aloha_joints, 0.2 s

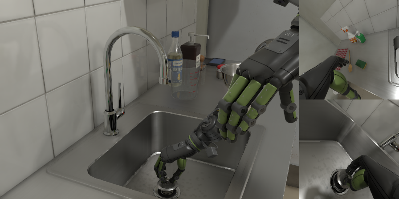R joints 85 95 -128 105 0 -25 98, 377 -529 52, 17 -6 -98, 94 -30 18, 14, tips 15 33 124, 21 61 125, 4 62 125, -12 56 122, -28 58 109. L joints 126 6 -84 91 89 -96 85, 421 -73 479, 0 0 -100, -100 0 0, 96, tips 15 12 123, 21 -106 124, 4 -106 125, -13 -107 122, -28 -104 102. Torso joints 418. Camera 712 294 697, -29 -88 -38, -95 32 -1
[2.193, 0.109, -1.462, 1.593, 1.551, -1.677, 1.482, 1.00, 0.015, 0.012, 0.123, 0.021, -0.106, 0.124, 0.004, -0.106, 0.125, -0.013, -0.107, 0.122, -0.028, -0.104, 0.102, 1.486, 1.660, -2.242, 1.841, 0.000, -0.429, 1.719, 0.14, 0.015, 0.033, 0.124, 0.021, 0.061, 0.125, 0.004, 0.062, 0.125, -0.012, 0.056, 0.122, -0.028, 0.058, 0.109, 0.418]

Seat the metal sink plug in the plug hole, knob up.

[2.193, 0.110, -1.462, 1.594, 1.551, -1.677, 1.483, 1.00, 0.015, 0.012, 0.123, 0.021, -0.106, 0.124, 0.004, -0.106, 0.125, -0.013, -0.107, 0.122, -0.028, -0.104, 0.102, 1.486, 1.656, -2.249, 1.836, -0.012, -0.427, 1.732, 0.00, 0.016, 0.045, 0.120, 0.020, 0.053, 0.123, 0.004, 0.058, 0.124, -0.012, 0.057, 0.122, -0.028, 0.058, 0.109, 0.418]
